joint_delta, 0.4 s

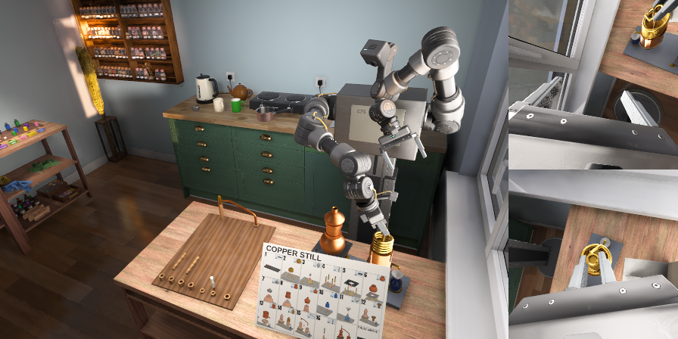R joints 98 -6 -107 62 -54 36 -127, 553 118 278, -21 45 -87, 90 43 0, 21. L joints 148 -7 -105 138 -70 40 -140, 323 149 437, 22 55 -80, 9 -83 -55, 110. Torso joints 814. Base. Camera 1531 161 1079, -76 -42 -51, -44 89 -7

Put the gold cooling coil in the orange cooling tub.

R493500497500504495499479 L500500500500500501500500 B500500500
